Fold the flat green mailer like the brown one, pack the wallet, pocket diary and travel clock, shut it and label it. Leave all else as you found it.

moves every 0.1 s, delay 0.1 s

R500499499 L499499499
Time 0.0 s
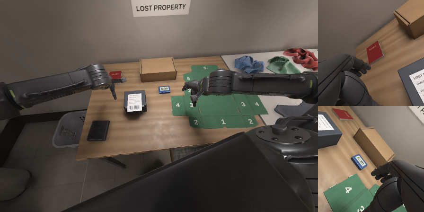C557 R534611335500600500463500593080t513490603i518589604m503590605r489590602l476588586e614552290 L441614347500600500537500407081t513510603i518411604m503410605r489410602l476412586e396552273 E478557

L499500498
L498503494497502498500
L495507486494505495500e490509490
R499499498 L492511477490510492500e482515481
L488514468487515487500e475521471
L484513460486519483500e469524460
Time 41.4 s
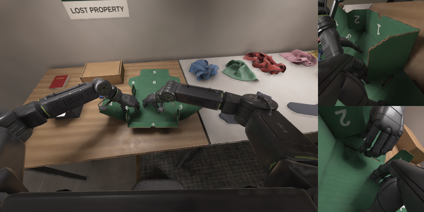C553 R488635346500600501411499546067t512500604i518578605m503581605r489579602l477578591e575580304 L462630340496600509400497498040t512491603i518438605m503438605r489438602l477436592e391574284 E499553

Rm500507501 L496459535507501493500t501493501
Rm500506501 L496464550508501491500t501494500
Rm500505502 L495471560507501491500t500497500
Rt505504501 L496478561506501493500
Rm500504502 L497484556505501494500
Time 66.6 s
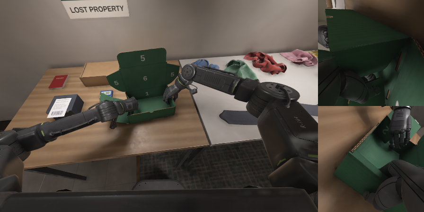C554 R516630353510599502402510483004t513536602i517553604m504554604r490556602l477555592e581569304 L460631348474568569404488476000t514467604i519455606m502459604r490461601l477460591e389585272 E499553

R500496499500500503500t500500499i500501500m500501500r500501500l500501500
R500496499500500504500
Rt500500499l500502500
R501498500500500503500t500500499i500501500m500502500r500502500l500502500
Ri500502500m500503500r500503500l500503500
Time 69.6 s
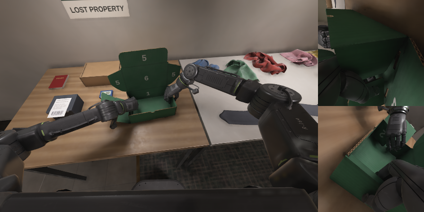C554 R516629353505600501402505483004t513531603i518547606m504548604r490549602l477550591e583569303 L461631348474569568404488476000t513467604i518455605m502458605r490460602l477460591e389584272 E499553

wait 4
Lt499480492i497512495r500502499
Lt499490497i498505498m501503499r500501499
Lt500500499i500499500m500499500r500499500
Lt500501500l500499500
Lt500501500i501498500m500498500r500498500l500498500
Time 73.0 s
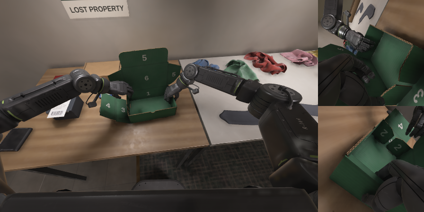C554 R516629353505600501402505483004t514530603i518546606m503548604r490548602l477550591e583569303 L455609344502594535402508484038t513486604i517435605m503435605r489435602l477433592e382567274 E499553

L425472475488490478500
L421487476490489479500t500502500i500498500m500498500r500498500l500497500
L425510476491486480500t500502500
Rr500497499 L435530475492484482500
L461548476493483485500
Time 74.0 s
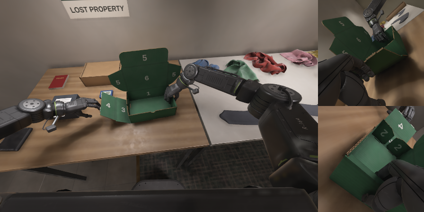C554 R516629353505600501402505483004t514530603i518546606m503548604r490548602l477550591e583569303 L421619328534591522423541451045t513489604i517432605m503432605r489432602l477429592e370558244 E499553

hold
hold
L501499499
hold
L501498498
L502497498
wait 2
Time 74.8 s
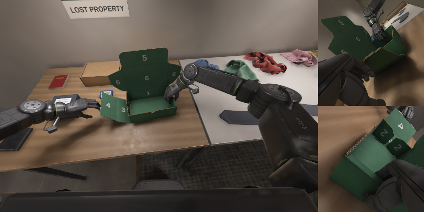C554 R516629353505600501402505483004t514530603i518546606m503548604r490548602l477550591e583569303 L422619328534591522423540451045t513489604i517432605m503432605r489432602l477429592e370558244 E499553

hold
L502497499
L511489501501501499500t500503500i500497500m500497500r500497500l500498500
L522479504501503498500
L532473506502505497500i500498500
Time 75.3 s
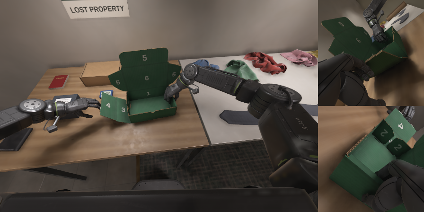C553 R516629353505600501402505483004t514530603i518546606m503548604r490548602l477550591e583569303 L423617328535591522423541451047t512490604i518431605m503431605r489430602l477428592e370558243 E499553

L538471508502505497500
L541473509502505497500
Ri498478488 L543477510502505497500e505508522
L546482510502505496500
L547486511502506496500t500502500i500497500m500498500r500498500l500498500
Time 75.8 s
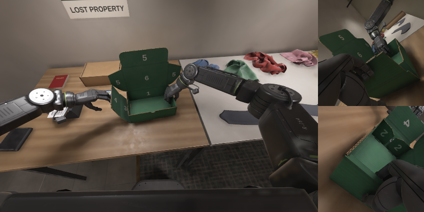C553 R516629353505600501402505483004t514530603i518546605m503547604r490548602l477550591e583569303 L439607332540589521421545458050t512492604i518430605m503429605r489429602l477427592e371560248 E499553

L547493510503508494500t500504500i500496500m500496500r500496500
L546500511504510493500t500502500i500498500m500497500r500498500
L539509510504511491500t500504500i500495500m500495500r500496500l500496499
L532515509504511490500i500495500m500497500
L525518507504510490500i500495500
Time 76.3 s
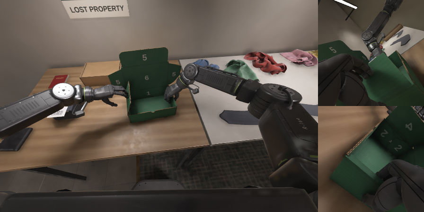C554 R516629353505600501402505483004t513530603i517546605m503547604r490548602l477550591e583569303 L455606336548585520421552468056t512495604i517427605m503425605r489425602l477424592e376568260 E499553

L521519506503509492500i500495500
L517518504501506497500
L514516503499504504500
L512513502496502515500i501498499
L510511501494501524500i500502500
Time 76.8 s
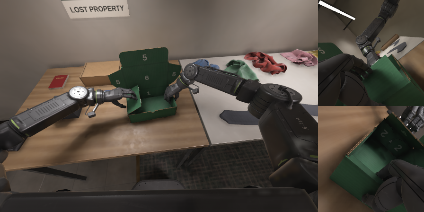C554 R516629353505600501402505483004t513530603i517546605m503547604r490548602l477550591e583569303 L464613338556581515422558478063t512497604i517421605m503423605r489423602l477423591e382577266 E499553

L508511501493500528500m501500501e506470528
L506513501493500527500t500498500i500504500m501502500r500502500l500501500e509472529
L504516501494500524500t500494500i500503500l500502501
L503519501496500519500t501485500i500507501m500504500r500506500l499503501
L501520500497499514500t501476498i500511500m500507500l499502500
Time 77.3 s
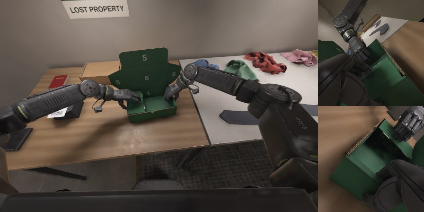C554 R516629353505600501402505483004t513530603i517546605m503547604r490548602l477550591e583569303 L465620338526596506407526475058t512495604i518425605m503424605r489425602l478426592e384569276 E499553

L500520500498499510500t502476497i500511500m500507500
L501518499498500509500t502476496i500512499m500508499r500502500l500502500
Rt505529485r500499500 L501516499497500510500t502476495i500512498m500509499r500507500l500507500
L501513499497500510500t502481497i500509499m500506500
L501510499497500510500t501488498i500502499m500501500
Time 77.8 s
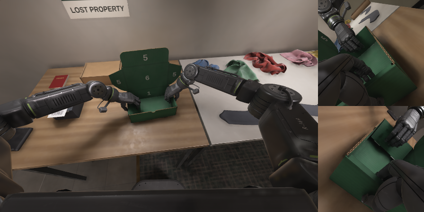C553 R517629353505600501402505483004t513529603i517545605m503547604r490548602l477550591e583569303 L464627339510599503404510474036t512484604i518437605m503436604r489433602l477432592e387567281 E499553

L501506499498501508500t501494499i500497500m500498500
L501504499498500506500t501497500i500495501m500497501
L501502499499500504500t501500501i500496501
Lt501501500m500498500
Lt501498500i500502500m500502500
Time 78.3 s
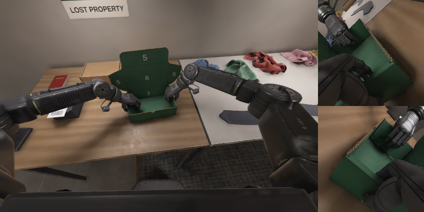C554 R516629353505600501402505483004t513530603i517545605m503547604r489548602l477550591e583569303 L463628339500600500404500474038t512484604i518434605m503433605r489435602l477435592e389566284 E499553

Lt500498500m500503500l500504500
Lr500499500
Lt500499500i500501500
L499500499m500501500r501500500
L498501500499501502500t500499500r500501500l500499500
L496502502499501504500t500497500i500502500r500503500l500498500
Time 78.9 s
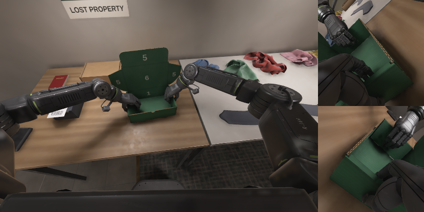C554 R516629353505600501402505483004t513530603i517545605m503547604r489548602l477550591e583569303 L463628338500600500404500474039t512486604i518434605m503434605r489435602l477438592e389566284 E499553

L495503503498501506500t501492499i500505499m500503499r500505500l500500499
L493503504498501507500r500503500l500501500
L494503504499501506500t500493499i500505500m500503500r500501500l500502500
Rt504528485i499478488m500495498r500498499 L495502503499501505500t500494499i500504500m500503500r500502500l500502500
L497501502t500494499i500505500m500504500l500502500
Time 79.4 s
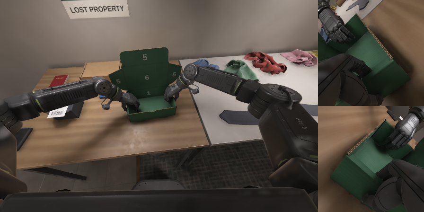C554 R516629353505600501402505483004t514530603i517546605m503547604r489548602l477550591e583569303 L461630340493600498403493475030t513479604i518438605m503436605r490437602l477438592e391565286 E499553

Lt500494499i500506499m500504500l500503500
Lt500493499i499507499m500504500r500502500
Ll500502500
Lt500492498i499507498m500506498r500504499
Lt500490497i500509498r500505499
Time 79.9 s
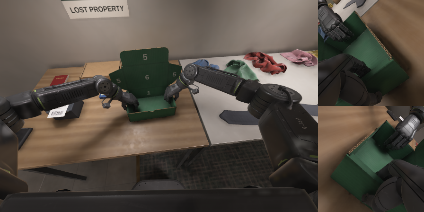C554 R516629353505600501402505483004t514530603i517546605m503547605r489548602l477550591e583569303 L461630340490600498403490476025t513476604i518440605m503438605r490439602l477442592e392565287 E499553

Lt500487496i500510498m500507498l500502500
Lt501486496
Lt501485496i500509498m500506499r500504499
Lt501484495i499510498m500507499
Lt501482494i499511497m500507498l500501500
Lt502481493i499512497m500508498
Lt502479493
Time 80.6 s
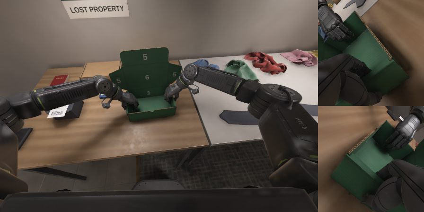C554 R516629353505600501402505483004t514530603i517546605m503547605r489548602l477550591e583569303 L461630340490600498403490476022t513476604i517442605m503440605r489441602l477444592e392565287 E499553

Lt502478492i500513496m501509497r501504499l500501500
Lt502477491i500514496l500502500
L500499499t502476490m500510497
L500498499501500499500t502475490i499515496r500504499
L501497499501500497500t502476491i499514496l500502500
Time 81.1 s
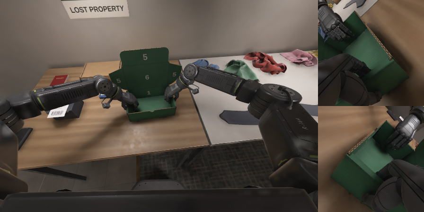C554 R516629353505600501402505483004t514530603i517546605m503547605r489548602l477550591e583569303 L460630340490600498403490476021t513475604i518443605m504441605r490441602l477445592e392565287 E499553

Lt501484495i500509498m500505499r500502500
L501497499501499497500t500496499i500502500m501500500r500499500l501500500
L502497500501499497500t500502500i500497500m500497500r500498500l500498500
Lt500503500i500497500m500496500r500497500
L501498499t500502500i500496500m500496500r500497500l500497500
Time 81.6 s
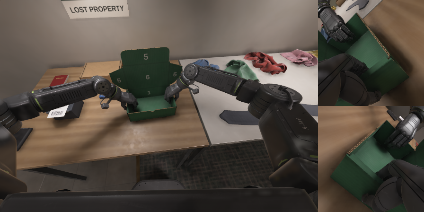C554 R516629353505600501402505483004t514530603i517546605m503547605r489548602l477550591e583569303 L460629340493600499403493476017t512474604i518445605m503443605r490443601l477446592e391565285 E499553

Rt503528486m501494497r500499500 Lt500501500i500497500m500497500r500496500l500497500
Li500499500m500503500r500502501l500504500
Lm500502500r500504501
Lt501488497i500507499m500503499r500505500l500500499
Lt503475491i500513497m500505498l500498500
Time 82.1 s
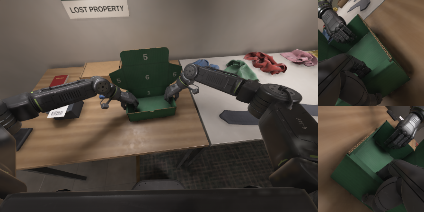C554 R516629353505600501402505483004t514530603i517546605m504547605r489548602l477550591e583569303 L461629340495600499403495475026t512478604i518440605m503440605r490441602l477445592e390565285 E499553

Lt504467485i499517495m500507498r500505499
Lt504470486r500505499
Lt504471486i499516494m500507498r500506498l500502499
Lt504471486l500503499
Li500514495r500505499
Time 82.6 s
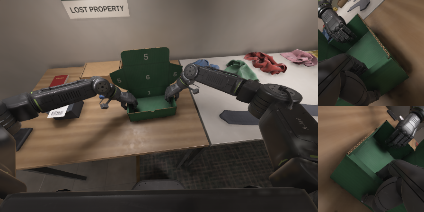C554 R517629353505600501402505483004t513529603i517545605m504547604r489547602l477550591e583569303 L460629340495600499403495475014t512471603i517446604m503444604r489444602l477443592e390565285 E499553

hold
Rt503529485m500496498r501495498
Lr501504499
Lt504473486i500512495m501505499r501504499l500501500
L503499500500500501500i500512496
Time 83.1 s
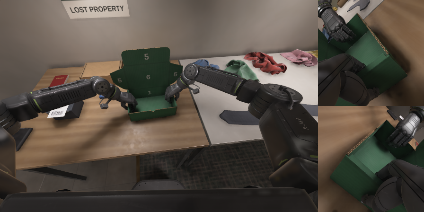C554 R517629353505600501402505484004t513529603i517544605m503546604r490546602l477550591e583569303 L460629340495600499403495475006t513468602i517450603m503448603r490447601l477446591e390565285 E499553

R498500498500500500500 L503500500500500502500t502480491i500508497m500503499r500502499
L503501500499500503500t501493497i500502499m499500499r499500500l500499500
L502502499499500503500t500499500i499500500m499500500l500499500
L502502499499500503500t500500499i500499500m500498500r500499500
L501502499t500500499i500498500m500498500r500498500l500498500
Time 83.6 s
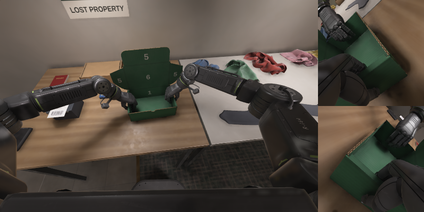C554 R517629353505600501401505484004t513529603i517544605m503546604r490546602l477550591e583569303 L460629340492600498403492475007t513469603i517451603m503449603r489448601l477446591e391565286 E499553

Rt503530484i498480489r500498499 L501501499500500502500t500500499i500497500m500497500r500497500l500497500
Lt500503500i500494501m500494501r500494500l500494500
Lt501510501i500492501m500492501r500493501l500493500
L500500499t501505502i501498502m500499502r500502501l500503501
Lr500503501
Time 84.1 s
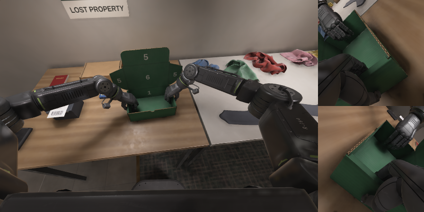C554 R516629353505600501401505484004t513529603i518545605m503546604r490546602l477550591e583569303 L460630340490599498404490475016t512474603i517446604m503444603r489443601l477441591e392565286 E499553

Lt500501501m500503501r500505500l500505500
Li500506500m500504500r500505500l500506500
Li500506500m500504500r500505500l500506500
Li500506500m500504501r500505500
Li500506500m500504501r500505500l500506500
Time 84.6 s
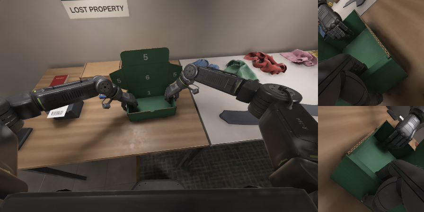C554 R516629353505600501401505484004t514529603i518545605m503546604r489546602l477550591e583569303 L460630340490599498404489475019t513479605i518449606m503446605r489449602l477448592e392565286 E499553

Li500506500m500505500r500505500l500506500
Li500507500m500506500
Lm500506499r500500499l500501499
Li500502499m500506500
Lt500493499i499504498m500501499r500501499l500501500
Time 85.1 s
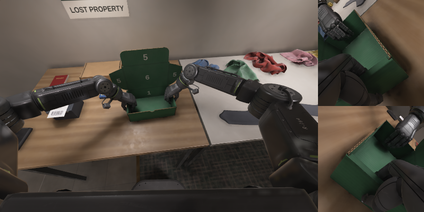C554 R516629353505600501401505484004t514530603i519545605m503547604r489547602l477550591e583569303 L460630340490599498404489475012t513479605i518456606m503454606r489453602l477454592e392565286 E499553

Lt501482495i499510496m501503497l500501500
Lt503472489i498515493m501506496r501502499
Lt504467484i498519490m501508495r501503499l500502499
Li497520490
Lt504468484i496522488m500509496
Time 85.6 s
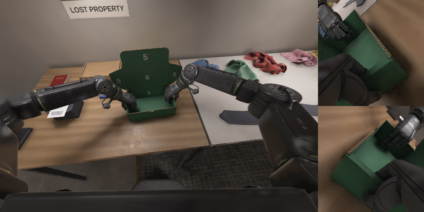C554 R516629353505600501402505484004t514530603i519546605m503547604r489547602l477550591e583569303 L460630340490599498404490475004t513474604i518458606m504456604r490454601l477455591e392565286 E499553

Ll501502500
L500499499500500500500r500503499
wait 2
Rt502522490i498483492m500497499r500498499 Lt503474489i497517492m501506497r500502499
Rt501508498i499494498m500499500r500499500 Lt501491498i499506498m501502499r500501500l500501500
Rt500499500i501500500m500501500r500501500l500501500 Lt500501500i500499500m500499500r500499500l500499500
Rt500499500i501501500r500501500l500502500 Lt500501500m500499500r500498500l500498500
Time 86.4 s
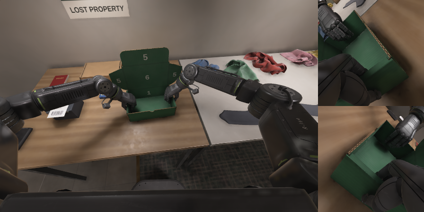C554 R516629353505600501402505483005t514529603i517546606m503547605r489547602l477550591e583569303 L460630340490599498404490476005t513474604i518458605m502456605r489455601l477456592e392565286 E499553

Rt500498500i501501500m500502500r500502500l500503500 Lt500501499i500498500m500498499r500498500l500498500
Rt500498500i500502500m500502500r500502500l500503500 Lt500502499i500497500m500498499r500497500l500497500
R500499499t500494500i500507499m500506500r500507500l500506500 Lt500504500i500490501m499493500r500494500l500493500
Rt499489501i500514499m500511500r500512500l500511501 Lt500509500i500481499m500487501r500491500l499488500
Ri499515498m500511500r500512500 Lt500510501i500476497m501485501r500490500l500488500
